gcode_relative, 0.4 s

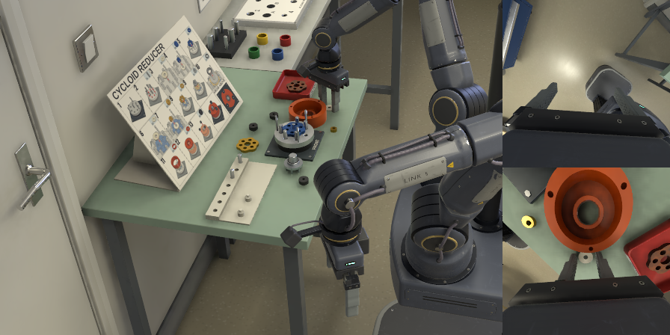R 420 -376 12, 0 0 -100, 86 -51 0, 35. L 202 460 200, 0 0 -100, 47 -88 0, 110. Base. Camera -10 1367 1186, 29 -74 -61, -95 -30 -9

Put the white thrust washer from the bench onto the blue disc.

T1 G91 G1 X0.0 Y0.0 Z0.0 A0.0 B0.0 C0.0 S0.0
